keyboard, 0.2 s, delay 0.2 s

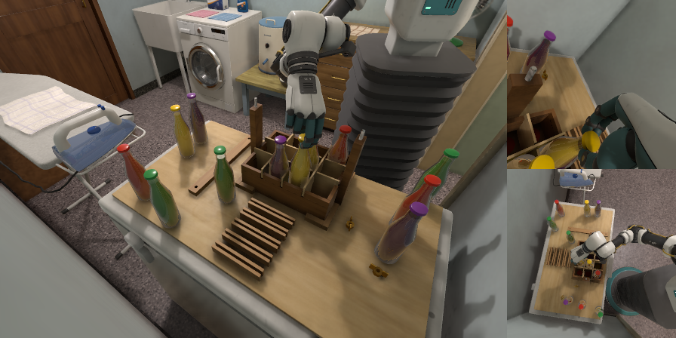R 109 348 449, -6 100 -6, 9 -5 -99, 17, tips 14 29 124, 24 61 125, 6 62 126, -10 43 56, -22 41 51. Base. Camera 1425, -2 70 71, 100 3 0

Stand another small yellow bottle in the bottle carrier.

> d1 f5 x15 thumb 0 -2 1 index 1 1 0
